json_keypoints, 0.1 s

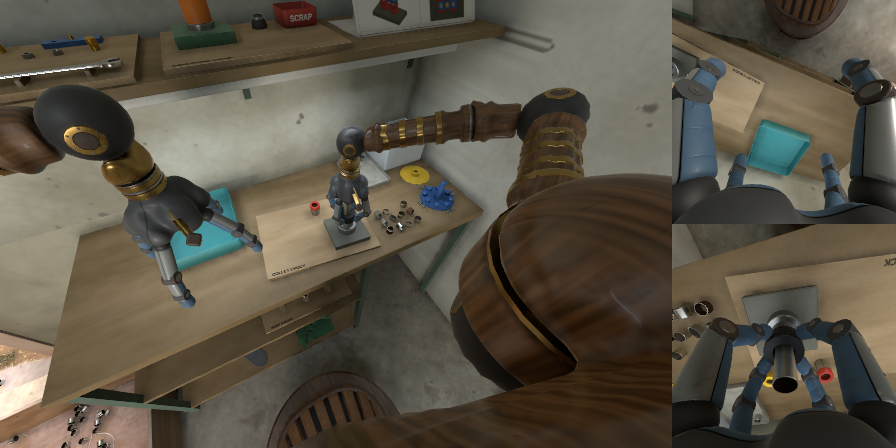R 593 -336 116, 0 0 -100, 86 50 0, 54, tips 0 -37 179, 37 0 179, -1 37 179, -37 0 179. L 483 79 327, 2 -6 -100, -91 42 -4, 195, tips 0 110 179, 110 0 179, 0 -110 179, -110 0 179. Camera 105 -37 754, 56 -29 -77, -46 -89 0
{"right": {"points": [593.0, -336.4, 235.8, 561.5, -355.0, 115.6, 625.4, -317.7, 115.9], "thumb": [0.0, -36.6, 179.0], "index": [36.6, 0.4, 179.1], "middle": [-0.6, 37.0, 179.1], "ring": [-37.0, 0.0, 179.4]}, "left": {"points": [480.6, 86.2, 446.9, 385.3, 124.5, 322.5, 580.5, 33.9, 331.7], "thumb": [0.0, 109.8, 178.8], "index": [109.9, 0.0, 178.8], "middle": [0.0, -109.9, 178.8], "ring": [-109.9, 0.0, 178.8]}}

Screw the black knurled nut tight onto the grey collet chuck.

{"right": {"points": [592.6, -336.5, 235.4, 568.5, -350.6, 115.3, 617.6, -322.2, 115.5], "thumb": [0.0, -20.2, 170.5], "index": [10.2, -0.6, 165.7], "middle": [0.4, 10.7, 165.7], "ring": [-9.6, 0.0, 165.0]}, "left": {"points": [480.3, 86.3, 446.9, 385.2, 124.5, 322.4, 580.4, 33.9, 331.9]}}
